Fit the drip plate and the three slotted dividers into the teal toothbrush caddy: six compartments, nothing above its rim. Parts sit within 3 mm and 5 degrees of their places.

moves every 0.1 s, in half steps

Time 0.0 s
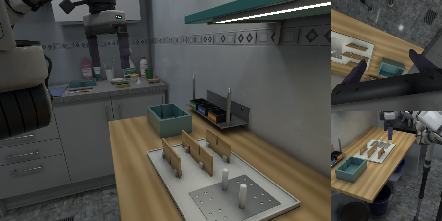C519 R462515387500600500420499560110e376484397

hold
R500504500
R500516500e500516500
R500530500e500532500
R500544500e500544500
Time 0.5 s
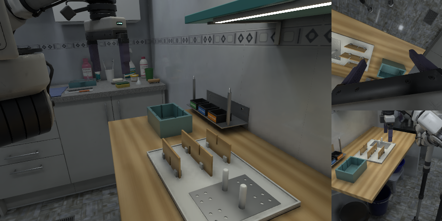C519 R462519387500600500420499560110e376487397

R500552500e499548503
R500554500e499548503
R500548500e500544500
R500542500e500542500
R500540500e500542500
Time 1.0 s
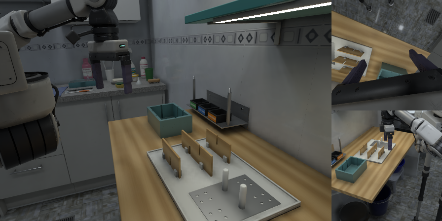C519 R462532387500600500420499560110e376499398

R500538500e500542500
R500542500e500544500
R500544500e500544500
R500544500e500544500
R500536500e501540497
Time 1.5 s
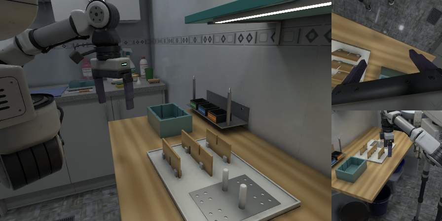C519 R462543387500600500420499560110e376510398

R500522500e501530497
hold
hold
hold
hold
hold
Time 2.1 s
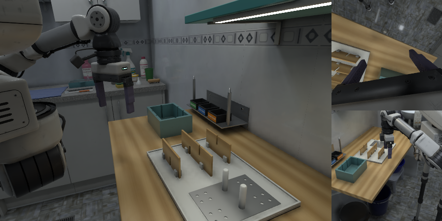C519 R462545387500600500420499560110e376514397

R516506486500504500460
R536508465500510500460
R560514444500518500460e572490546
R574516430499522498500e597490556
R583518423499524498460e621494562
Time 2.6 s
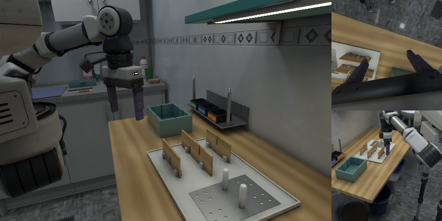C519 R473547377500600501427500568091e389511405

R586516422501524497460e636496557
R588518421502524495460e655514556
R589518423502524493473e657516540
R591518424503524490500e658518525
R593518428506524487500e644508505
